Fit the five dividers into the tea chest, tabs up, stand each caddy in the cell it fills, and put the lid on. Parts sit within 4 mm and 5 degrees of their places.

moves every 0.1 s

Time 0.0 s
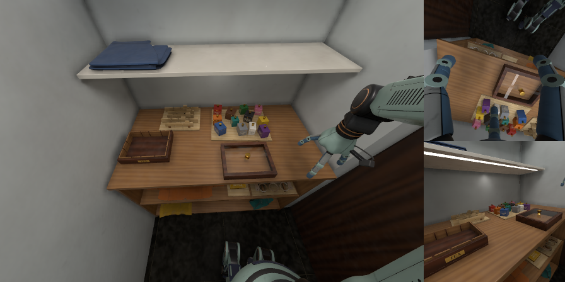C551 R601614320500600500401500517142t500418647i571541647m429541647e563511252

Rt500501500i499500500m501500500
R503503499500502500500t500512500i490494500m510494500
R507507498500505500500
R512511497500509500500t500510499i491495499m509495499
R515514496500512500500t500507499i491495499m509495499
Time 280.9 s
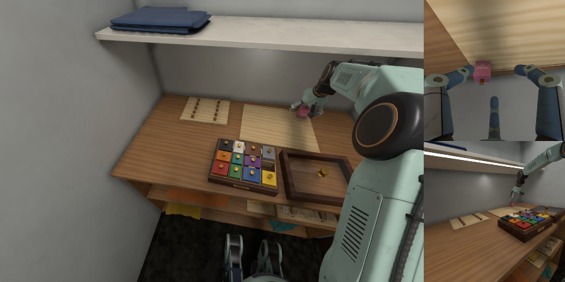C551 R620611394519587545437476574081t500452647i542524646m458524646e575538285

R536501533506500497500
R530501527505500498500
R522501521505500498500
R516500515
R509500508502500499500
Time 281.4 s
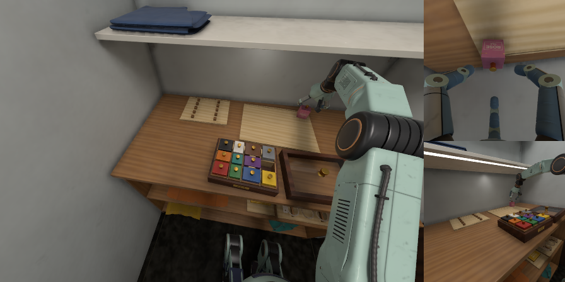C551 R633612405521583551436473572081t500452647i542524646m458524646e583554294

R503500503
hold
hold
hold
R502508503500501500500
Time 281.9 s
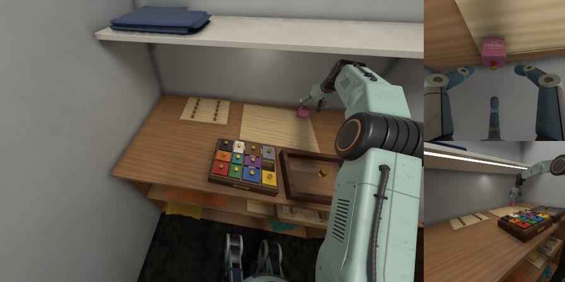C551 R633612406522583551436472572081t500452647i542524646m458524646e583555294

R503516505500503500500t500505500i493496500m507496500
R503521506t500504500i496498500m504498500
R503520506t500507499i492495499m508495499
R503517505t500501500i499500500m501499500
R502513505i501501500m499500500
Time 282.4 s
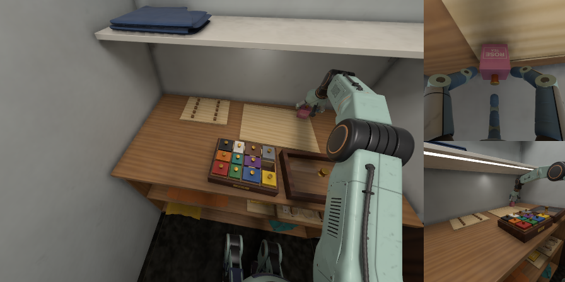C551 R635622409523583551438472573068t500457646i536521646m464521646e585562298

R501507503
hold
hold
Rt500511500i493496500
R500500500i494496501
Rt500511500i494496501
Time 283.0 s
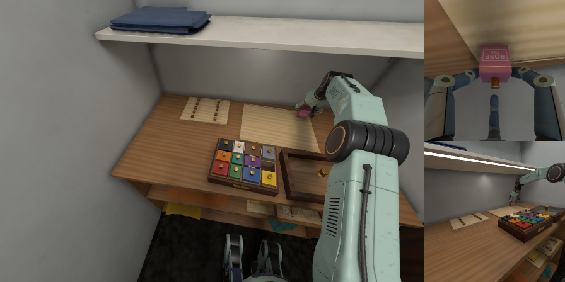C551 R635623409523583551438472573062t500465647i533519647m462522646e585564298

Rt500508499i493496500
Rt500510499i493495499
Rt500512498i493494499
Rt500513498
Rt500512497
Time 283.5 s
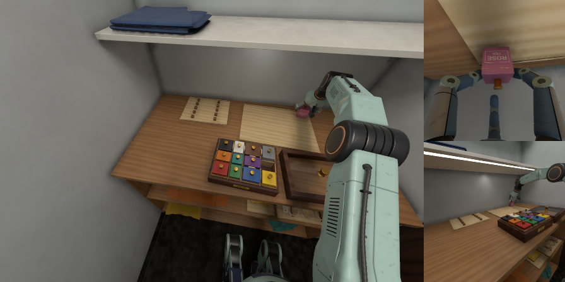C551 R635623409523583551438472573059t500471647i533523648m462522646e585564298

Rt500510496
Rt500508495
hold
hold
R498497496
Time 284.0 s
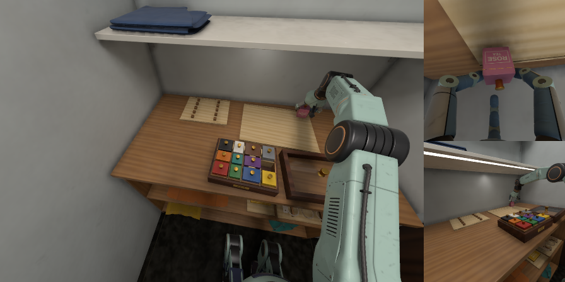C551 R635623409523583551438472573058t500473645i533524648m462522646e585564298

R496494491
R492495482
R489498473
R485499465
R482499460
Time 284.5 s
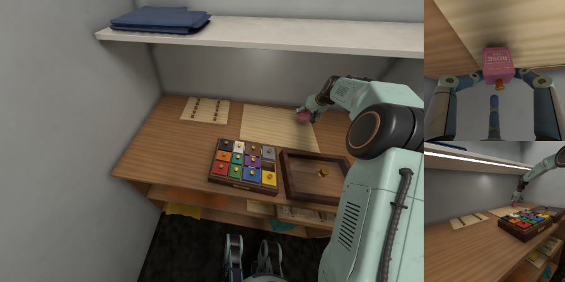C551 R629621396523583551438472573059t500473645i534524648m462522646e580546290

R482500459
R483501461
R486501467
R489501474
R492501482
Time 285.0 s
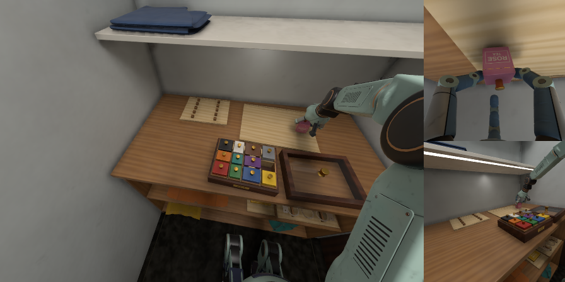C551 R621621378523583551438472573059t500473645i534524648m462522646e574529277

R495502488
R497504493
R499505496
R499504499
hold
